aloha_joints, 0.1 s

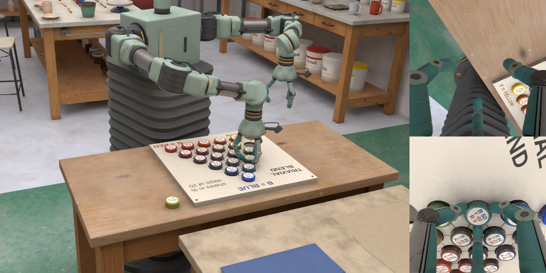R joints 86 11 -102 77 -118 91 -61, 546 -23 32, 0 0 -100, 18 -98 0, 40, tips 0 -28 146, 25 14 146, -24 14 145. L joints 91 63 -91 121 -125 109 4, 411 309 128, 0 0 -100, 94 -34 0, 91, tips 0 54 147, 46 -27 147, -47 -27 146. Torso joints 381. Base. Camera 1593 -1273 853, -65 63 -42, 69 73 4
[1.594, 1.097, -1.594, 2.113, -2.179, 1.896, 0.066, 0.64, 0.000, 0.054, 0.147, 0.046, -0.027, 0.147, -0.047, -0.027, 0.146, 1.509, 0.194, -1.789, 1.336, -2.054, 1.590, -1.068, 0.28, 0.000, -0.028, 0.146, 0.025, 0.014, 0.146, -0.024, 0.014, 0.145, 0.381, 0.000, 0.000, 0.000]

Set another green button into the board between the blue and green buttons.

[1.593, 1.097, -1.594, 2.113, -2.179, 1.896, 0.065, 0.64, 0.000, 0.054, 0.147, 0.046, -0.027, 0.147, -0.047, -0.026, 0.147, 1.511, 0.191, -1.790, 1.332, -2.051, 1.591, -1.077, 0.29, 0.000, -0.029, 0.146, 0.026, 0.015, 0.146, -0.025, 0.015, 0.145, 0.381, 0.000, 0.000, 0.000]
